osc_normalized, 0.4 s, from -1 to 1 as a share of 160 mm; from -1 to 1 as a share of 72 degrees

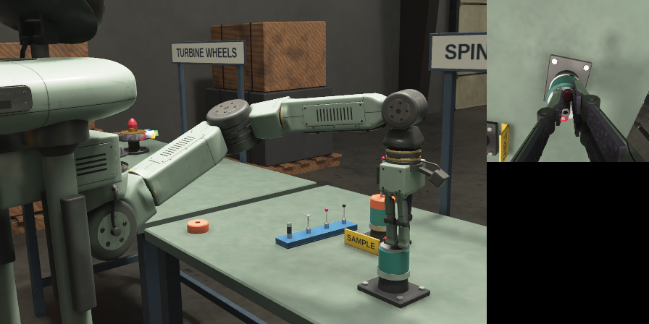R 665 -361 122, 0 0 -100, -100 -3 0, 12. Base. Camera -276 -879 502, 69 69 -21, 70 -71 -3

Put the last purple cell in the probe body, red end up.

[0.000, 0.000, -0.003, 0.000, 0.000, 0.000, 0.64, 0.000, 0.000, 0.000]
